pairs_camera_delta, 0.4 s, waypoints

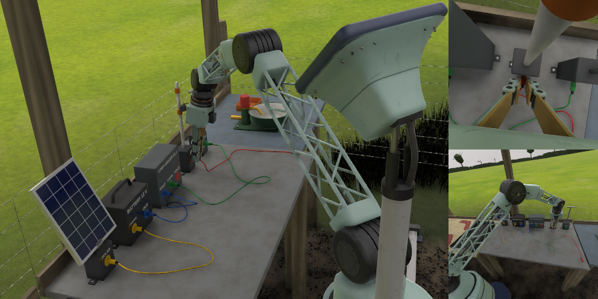R -113 24 2157, -11 86 50, 33 -44 83, 12. Base. Camera 1858, -7 -89 -44

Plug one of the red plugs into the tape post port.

position x=+0 y=+0 z=-1 rotation rx=-0.5 ry=-0.1 rz=+0.0 grip=+15 | base forward=+0 left=+0 turn_left=-0.1
